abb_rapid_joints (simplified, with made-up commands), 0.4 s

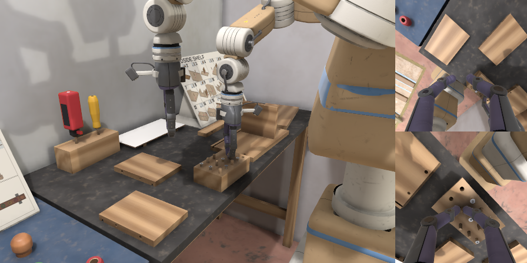R joints 92 -2 -115 86 -65 3 47, 360 -68 62, 0 0 -100, -66 75 0, 3, tips 0 -9 146, 0 10 147. L joints 117 9 -121 94 -62 25 -53, 402 140 193, -2 0 -100, 68 -74 -2, 20, tips 0 18 146, 0 -18 147. Torso joints 522. Base. Camera -10 644 430, 52 -77 -36, -83 -56 0
T_ROB_R: MoveAbsJ [92.3,-1.6,-114.8,86.4,-65.3,2.7,46.8], v10, fine, tool0;
T_ROB_R: g_MoveTo 3.1;
T_ROB_R: Set_thumb [0.0,-9.3,145.9];
T_ROB_R: Set_index [0.0,10.4,146.5];
T_ROB_L: MoveAbsJ [117.1,9.1,-121.4,94.1,-61.5,24.9,-53.5], v10, fine, tool0;
T_ROB_L: g_MoveTo 19.5;
T_ROB_L: Set_thumb [0.0,18.4,146.0];
T_ROB_L: Set_index [0.0,-17.8,146.7];
Set_torso [522.0];
Set_base [0.0,0.0,0.0];

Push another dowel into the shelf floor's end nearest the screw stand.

T_ROB_R: g_MoveTo 0.0;
T_ROB_R: Set_thumb [0.0,-6.3,145.0];
T_ROB_R: Set_index [0.0,5.4,144.5];
T_ROB_L: g_MoveTo 19.9;
T_ROB_L: Set_index [0.0,-18.1,146.8];
Set_base [-0.1,0.0,0.0];
